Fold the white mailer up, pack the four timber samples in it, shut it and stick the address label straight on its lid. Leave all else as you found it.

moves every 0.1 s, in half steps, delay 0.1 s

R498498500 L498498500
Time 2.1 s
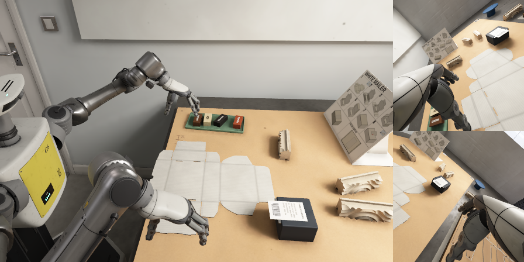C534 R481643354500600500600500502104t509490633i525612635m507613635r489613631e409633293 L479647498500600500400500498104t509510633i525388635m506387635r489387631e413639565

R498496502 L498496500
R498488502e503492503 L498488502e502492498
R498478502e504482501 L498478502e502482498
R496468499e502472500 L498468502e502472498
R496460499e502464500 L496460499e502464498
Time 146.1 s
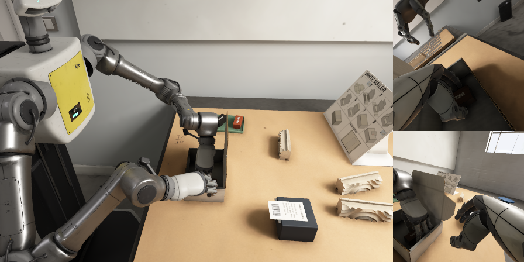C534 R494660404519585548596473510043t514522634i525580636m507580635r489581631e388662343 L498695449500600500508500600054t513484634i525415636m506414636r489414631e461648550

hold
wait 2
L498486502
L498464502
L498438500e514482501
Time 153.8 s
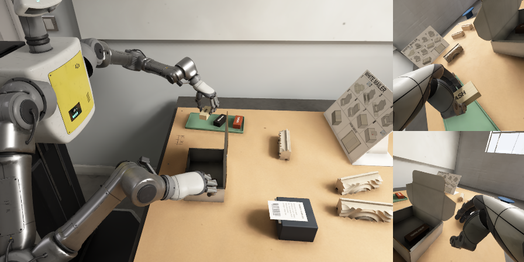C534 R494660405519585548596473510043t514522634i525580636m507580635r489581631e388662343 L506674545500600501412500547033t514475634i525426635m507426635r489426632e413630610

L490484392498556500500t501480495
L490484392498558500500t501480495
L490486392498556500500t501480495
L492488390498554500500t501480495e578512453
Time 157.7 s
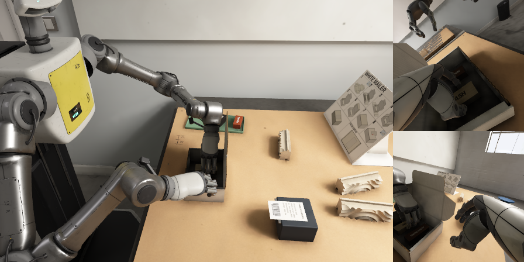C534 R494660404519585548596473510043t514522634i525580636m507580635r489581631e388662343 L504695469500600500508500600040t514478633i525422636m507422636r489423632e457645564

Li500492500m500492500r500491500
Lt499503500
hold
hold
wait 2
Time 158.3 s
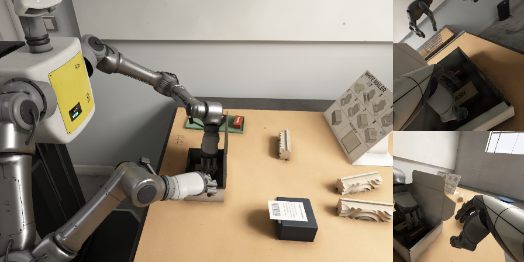C534 R494660404519585548596473510043t514522634i525580636m507580635r489581631e388662343 L504695469500600500508500600054t513484634i525415636m507414636r489414632e457645564

L498486500
L498464500
L498436502
L498414502
L498414518500496500500
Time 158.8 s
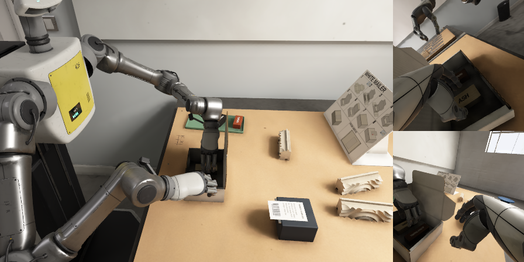C534 R494660404519585548596473510043t514522634i525580636m507580635r489581631e388662343 L504686469500600500508500600054t513484634i525415636m507414636r489414632e460640566

L498430548500488500500
L497452579500480502500
L495472599498476502500
L496486607498474500500
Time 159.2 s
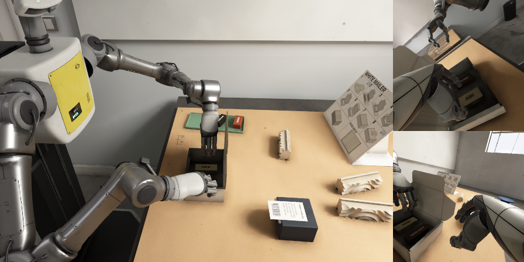C534 R494660404519585549596473510043t514522634i525580636m507580635r489581631e388662343 L504673480500600500498500600054t513484634i525415636m507414636r489414632e455634579

L496490609500474500500
L500490608502472502500
L506492606502472502500
L514494605500468500500
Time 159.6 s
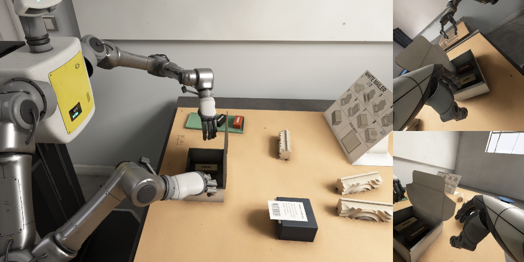C534 R494660405519585548596473510043t514522634i525580636m507580635r489581631e388662343 L504671503500600500478500597054t513484634i525415636m507414636r489414632e442629595

L523498602500466500500
L529500602500464500500
L535502601502462500500
L539502599502460500500
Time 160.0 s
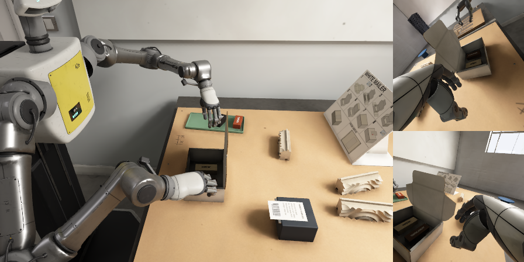C534 R494660405519585548596473510043t514522634i525580636m507580635r489581631e388662343 L509671525500600499454501589054t513484634i525415636m507414636r489414632e431624605

L539502597502462500500
L539500599502462500500
L539500599502460500500
L537506593500462500500
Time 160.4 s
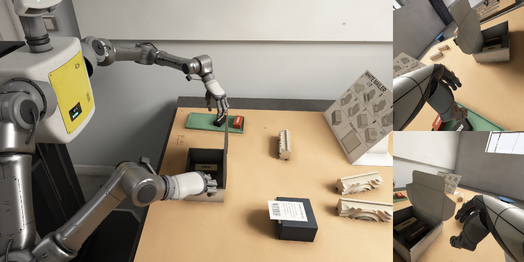C534 R494660405519585548596473510043t514522634i525580636m507580635r489581631e388662343 L518671546500600500431500572054t513484634i525415636m507414636r489414632e425621609

L534512587500466498500
L524524564502474498500
L511536531
L501534506
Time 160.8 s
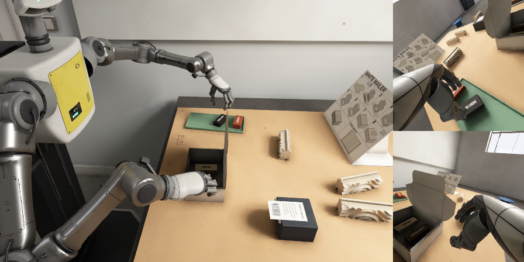C534 R494660405519585548596473510043t514522634i525580636m507580635r489581631e388662343 L524675562500600499417500556054t513484634i525415636m507414636r489414632e423622610

L498518498
hold
hold
hold
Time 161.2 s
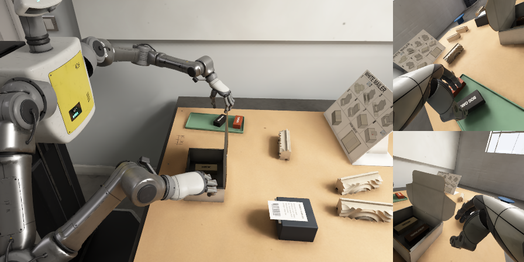C534 R494660405519585548596473510043t514522634i525580636m507580635r489581631e388662343 L524679562500600500417500556054t513484634i525415636m507414636r489414632e423624609

hold
hold
L498498496
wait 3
L498524500500498500500
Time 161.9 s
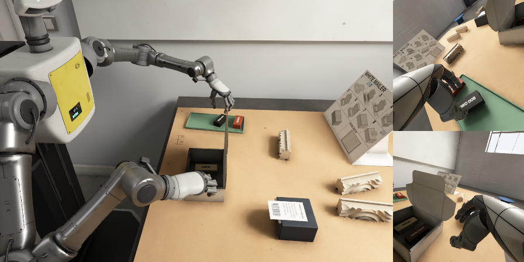C534 R494660405519585548596473510043t514522634i525580636m507580635r489581631e388662343 L524679562500600500417500556054t513484634i525415636m507414636r489414632e423624609

L498552500
L496560500
L498546500
L498536500
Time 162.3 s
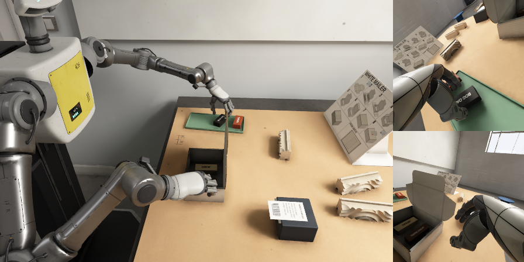C534 R495660405519585548596473510043t514522634i525580636m507580635r489581631e388662343 L524690562500600500416500555054t513484634i525415636m507414636r489414632e422630607

L498530498
L498518498
hold
L498498500
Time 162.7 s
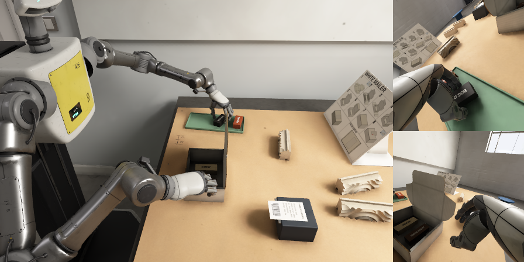C534 R494660405519585548596473510043t514522634i525580636m507580635r489581631e388662343 L524694562500600500416500555054t513484634i525415636m507414636r489414632e422632606

hold
L498498500
hold
Lt501496501i500504500m500504500r500504500
Lt501494501i500505500m500505500r500505500
Lt501494500i500505500m500505500r500505500
Lt501495500i500506500m500505500r500506500
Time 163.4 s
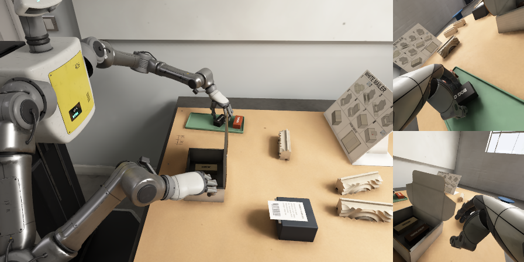C534 R494660405519585548596473510043t514522634i525580636m507580635r489581631e388662343 L524694562500600500416500555044t514479635i525419636m507419636r489419632e422632606

Lt501495500i500506500m500505500r500506500
Li500506500m500506500r500506500
Lt501495500i500506500m500506500r500506500
Lt500498499i500502499m500501499r500501499
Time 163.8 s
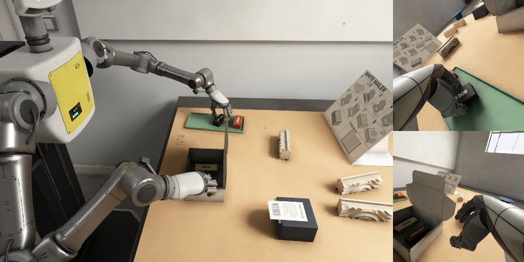C534 R494660405519585548596473510043t514522634i525580636m507580635r489581631e388662343 L524694562500600500416500555035t514476635i525425636m507425636r489425632e422632606

Lt501490498i500505499m500501499r500502499
Lt502482496i499508498m500503499r500503499
Lt502477494i499511497m500505498r500502499
Lt502479494r500503499
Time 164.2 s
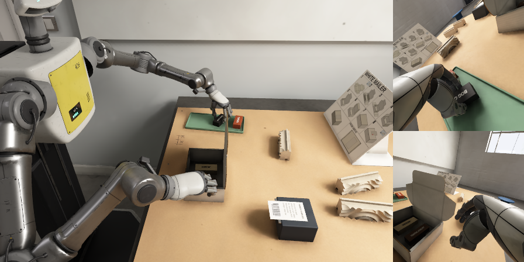C534 R494660405519585548596473510043t514522634i525580636m507580635r489581631e388662343 L524694562500600500416500555033t515474634i525425636m507425635r489425631e422632606

Lt502479494i499512497m499506498
Lt502479495i499513497
Lt502479495
Lt502479495
Lt502479495
Lt502479495
Lt502479495
Lt502479495
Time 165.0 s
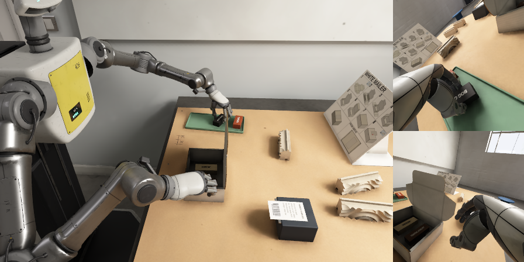C534 R494660405519585548596473510043t514522634i525580636m507580635r489581631e388662343 L524694562500600500416500555033t514474634i525425635m506425635r488425631e422632606

Lt501479494m500506499
Lt501479494r500502500
Lt501479494
L498484498t501479494m500506498r500503499
L498460498t501479495
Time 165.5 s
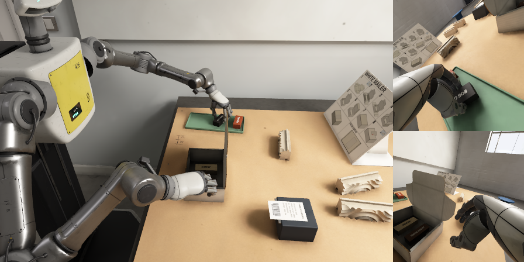C534 R494660405519585548596473510043t514522634i525580636m507580635r489581631e388662343 L524694562500600500416500555033t515474634i525425636m506425636r489425631e422632606

L497436494500502500500t501479495
L495420486500504500500t501479494
L485424465500514500500t501478494r500502500
L472442434500526500500t501478494
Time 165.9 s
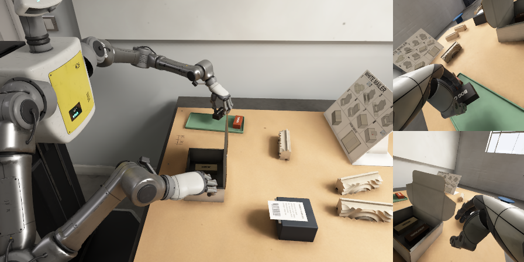C534 R494660405519585548596473510043t514522634i525580636m507580635r489581631e388662343 L523679559500600500419500558033t514474634i525426636m507425635r488425631e423624609

L462464413500534500500t501479494
L459478401500538502500t501479494r500503499
L459482399498538502500t501479494
L456486398498540502500t501479495
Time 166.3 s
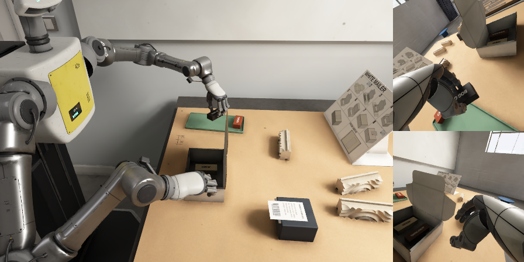C534 R494660405519585548596473510043t514522634i525580636m507580635r489581631e388662343 L515674540500600501437500577033t514474634i525426636m507425635r489425631e427624607

L457486400498540500500t501479495
L458486397498540500500t501479495
L460486397500538500500t501478494
L464488395500536500500t501478494
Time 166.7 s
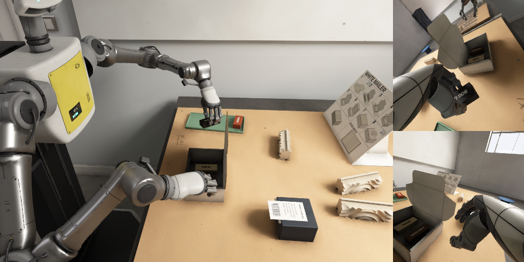C534 R494660405519585548596473510043t514522634i525580636m507580635r489581631e388662343 L507671519501600501461500592033t514474634i525426636m507425635r488425631e435626602

L470492394498532502500t501478494i498512497
L480494393498526502500t501478494
L488496393500522500500t501478494
L492498392500520500500t501479494
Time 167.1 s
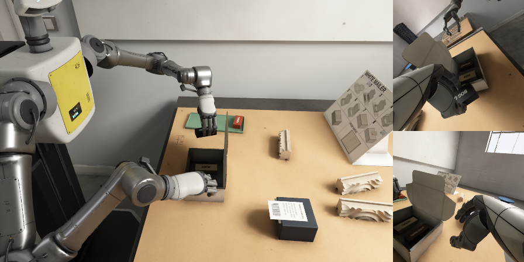C534 R494660405519586548596473510043t514522634i525580636m507580635r489581631e388662343 L503671496500600501480499598033t514474634i524426636m506425635r488425631e447631590

L494500392498518500500t501479494
L494498392498518500500t501479495
L492498392498518498500t501479495
L492498394498518498500t501479495e546520409
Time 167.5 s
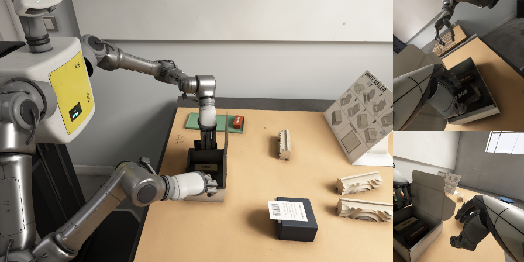C534 R494660404519585548596473510043t514522634i525580636m507580635r489581631e388662343 L502671473500600500494500600033t514474634i524426636m506425635r488425631e459635573

L494502394500518498500t501479494r500502500
L494504394500516500500t501479494
L494520412498514500500t500479494
L495546444498510498500t500479495
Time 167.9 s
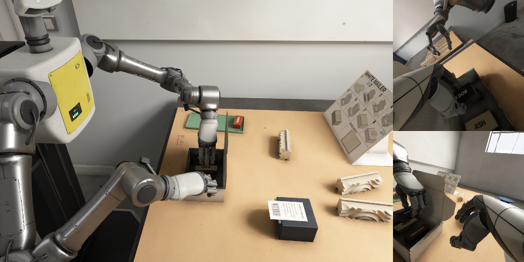C534 R494660404519585548596473510043t514522634i525580636m507580635r489581631e388662343 L501673452499600501506499600033t514474634i524425636m506425635r488425631e467638554

L498560476t500479495r500503499
L498560496t500479494
L498550502t500479494
L498540504t500479494
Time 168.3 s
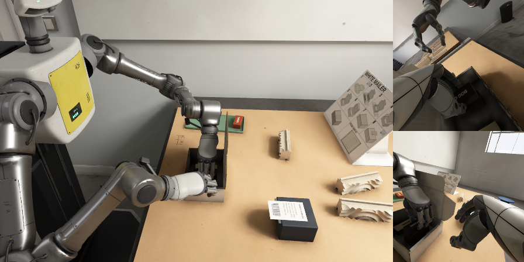C534 R494660404519585548596473510043t514522634i525580636m507580635r489581631e388662343 L501685448500600500508500600033t514474634i524425636m506425635r488425631e465643550

L498524502t500479494
L498510502t500479494
Lt500479495
Lt500479495
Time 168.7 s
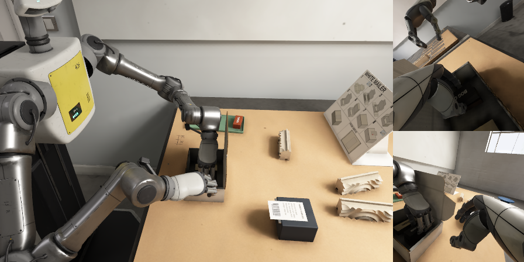C534 R494660404519585548596473510043t514522634i525580636m507580635r489581631e388662343 L501689448500600500508500600033t514474634i524425636m506425635r488425631e464645550

Lt500479494
Lt500479494
Lt500479494
L498498504t500479494
Lt500479495
L498498504t499479495
Lt499479494
Lt499479494r501502500
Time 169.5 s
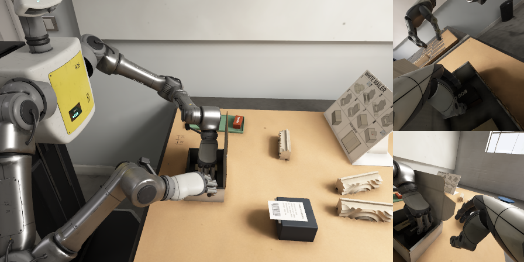C534 R494660404519585548596473510043t514522634i525580636m507580635r489581631e388662343 L501689449500600500508500600033t514474634i524426636m506425635r488425631e464645550

Lt499484496i499509498m500504499r500501500
Lt500495499i500503499m500501499
Lt500501500i500499500m500499500r499500500
Lr500499500
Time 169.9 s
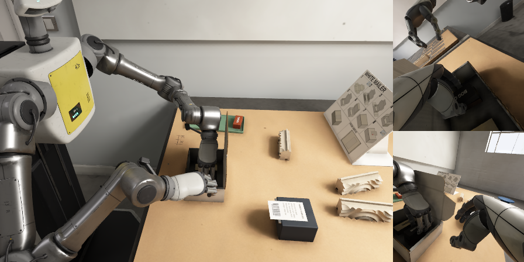C534 R494660404519585548596473510043t514522634i525580636m507580635r489581631e388662343 L501689449500600500508500600035t514476634i525425635m506424635r488425632e464645550

Li500499500m500499500
Lt500501500i500499500m500499500r500498500
Lt500503500i500497500m500497500r500497500
Lt499506500i500494500m500494500r500494500
Lt499507500i500491500m500492500r500491500
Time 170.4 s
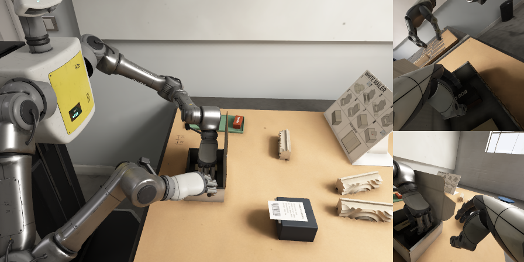C534 R494660404519585548596473510043t514522634i525580636m507580635r489581631e388662343 L501689449500600500508500600041t514478634i525422636m507422635r488422632e464645550

Li500494500
hold
Lm500499500
hold
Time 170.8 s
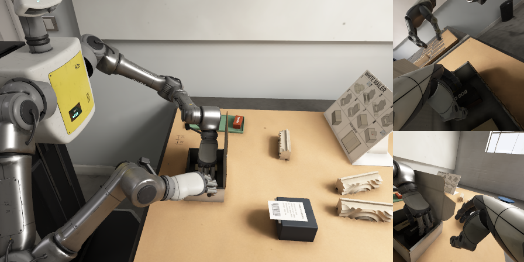C534 R494660404519585548596473510043t514522634i525580636m507580635r489581631e388662343 L501689449500600500508500600054t513484634i525415636m507414635r488414632e464645550

hold
L498494502
L496474502
L498450504
L499432516500498500500
L499426534500494500500
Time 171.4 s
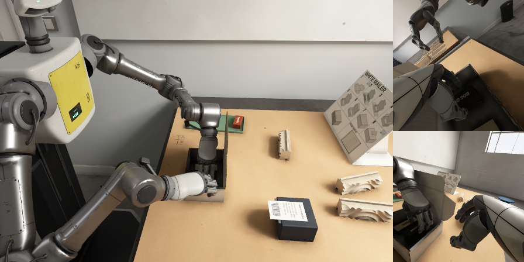C534 R494660404519585548596473510043t514522634i525580636m507580635r489581631e388662343 L501682449500600500507500600054t513485634i525415636m507414635r488414632e466641552

L500448564500486500500
L502476592500480502500
L502490608500478502500
L502492608500478500500
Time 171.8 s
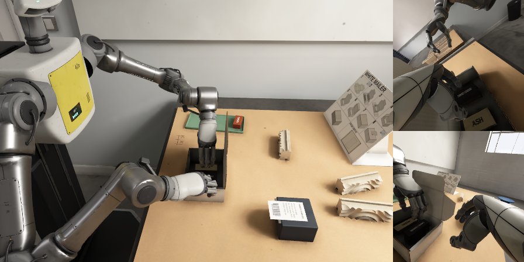C534 R494660404519585549596473510043t514522634i525580636m507580635r489581631e388662343 L501673464500600500496500600054t513485634i525415636m507414635r488413632e461638567

L502492606500478500500
L502492606500478502500
L502492606500478502500
L504494606502478500500
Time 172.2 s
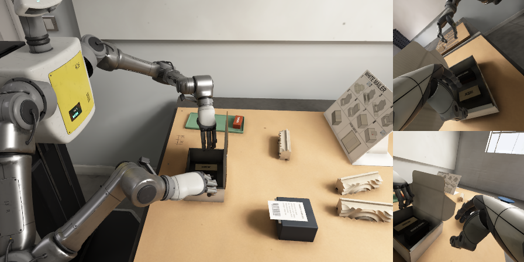C534 R494660404519585549596473510043t514522634i525580636m507580635r489581631e388662343 L502672486500600499480501598054t513485634i525415636m507414635r488413632e449635585

L510494606502476500500
L516494605500472500500
L531496598500468500500
L545498592502464502500
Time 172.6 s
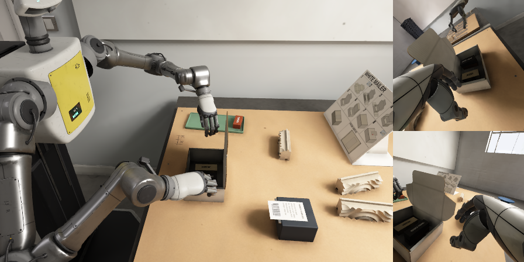C534 R494660405519585548596473510043t514522634i525580636m507580635r489581631e388662343 L505671508500600499462501592054t513485634i525415636m507414635r488413632e438629598

L558498585502460502500
L567500578502458500500
L571502578502456498500
L569500578502456498500
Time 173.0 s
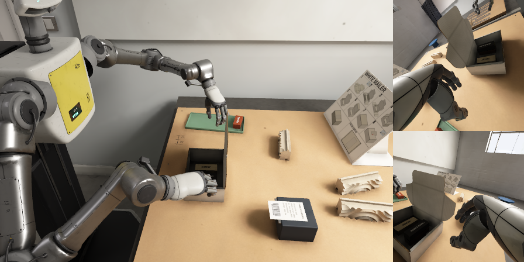C534 R494660405519585548596473510043t514522634i525580636m507580635r489581631e388662343 L518671526499600500437500577054t513485634i525415636m507414635r488413632e435627601

L567500576500456498500
L569500576502458498500
L571502578502458498500
L571502576502458498500
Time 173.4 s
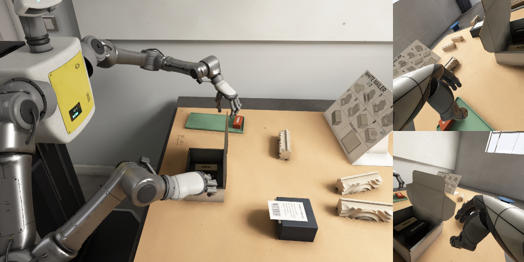C534 R494660405519585548596473510043t514522634i525580636m507580635r489581631e388662343 L533671543499600500416500554054t513485634i525415636m507414635r488413632e436628600

L564508568502460498500
L554516559502464498500
L533530535502478498500
L513538511
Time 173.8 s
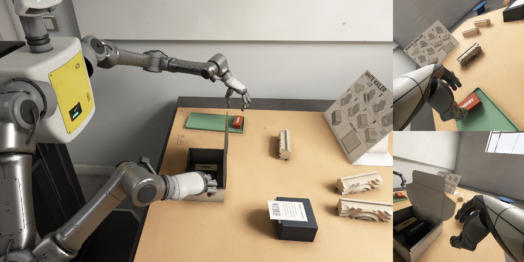C534 R494660405519585548596473510043t514522634i525580636m507580635r489581631e388662343 L546674557499600499404500529054t513485634i525415636m507414635r488413632e440630596

L500526498
hold
hold
L498500498
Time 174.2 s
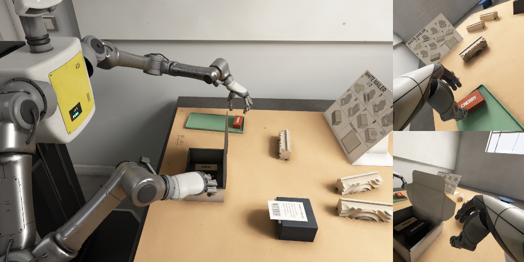C534 R494660405519585548596473510043t514522634i525580636m507580635r489581631e388662343 L547679557500600500404500529054t513485634i525415636m507414635r488413632e439632595

L498504498
L498526498500498500500
L498550498
L498556498
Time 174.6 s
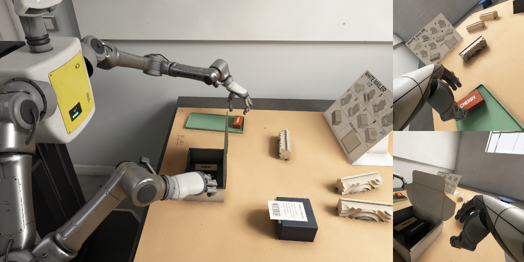C534 R494660405519585548596473510043t514522634i525580636m507580635r489581631e388662343 L547683557500600500404500528054t513485634i525415636m507414635r488413632e439635594

L498548498
L498538500
L498532500
L498518498
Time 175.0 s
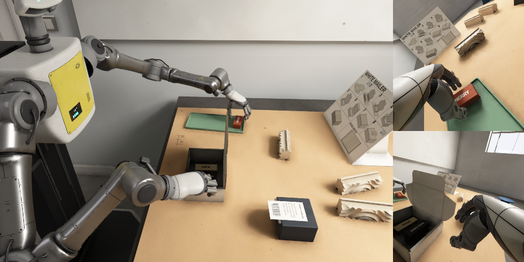C534 R494660405519585548596473510043t514522634i525580636m507580635r489581631e388662343 L547693557500600500404500528054t513485634i525415636m507414635r488413632e439639592

hold
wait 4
L498496498
hold
hold
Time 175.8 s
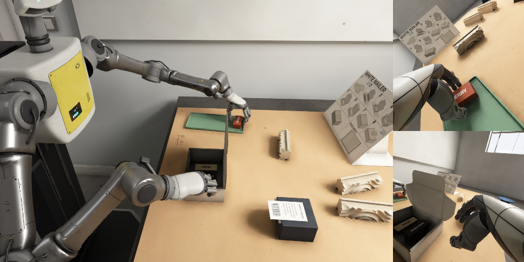C534 R494660405519585548596473510043t514522634i525580636m507580635r489581631e388662343 L547694557500600500404500528054t513485634i525415636m507414635r488413632e438640591

hold
Lt501496500i500504500m500504500r500504500
Lt501495500i500505500m500505500r500505500
Lt501495500i500505500m500505500r500505500
Lt501496500i500506500m500505500r500505500
Lt501496500i500506500m500505500r500505500
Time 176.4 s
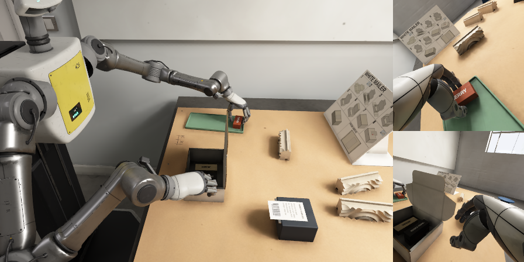C534 R494660405519585548596473510043t514522634i525580636m507580635r489581631e388662343 L547694557500600500404500528044t514480634i525420636m507420635r488419632e438640591

Lt501496500i500506500m500505500r500506500
Lt501496500i500506500m500505500r500506500
Lt500501500i500502500m500505500r500506500
Lt500496499i500503499m500501499r500501500
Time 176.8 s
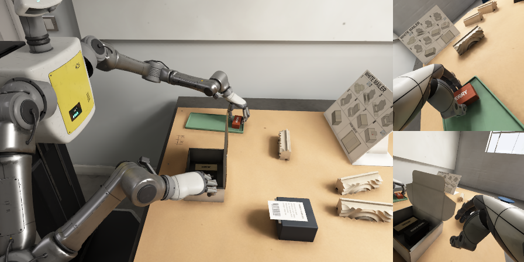C534 R494660405519585548596473510043t514522634i525580636m507580635r489581631e388662343 L547694557500600500404500528036t514477634i525426636m507425636r488425632e438640591

Lt501487497i500506498m500501499r500502499
Lt502479495i499510497m500503498r500503499
Lt502478495i499511497m500505499
Lt502479495i499512497
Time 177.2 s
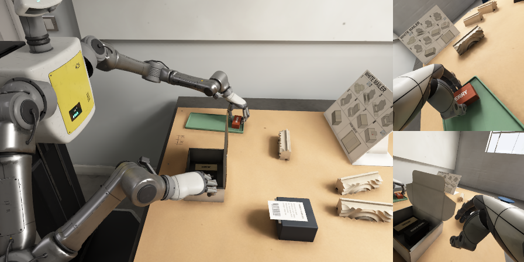C534 R494660405519585548596473510043t514522634i525580636m507580635r489581631e388662343 L547694557500600500404500528033t514476634i525427635m507426635r488426632e438640591

Lt502480495
Lt502480495m500505498
Lt502480495
Lt502479495
Lt502479495
Lt502479495
Lt502479495
L500498500t502479495
Lt502479495
Lt502479495
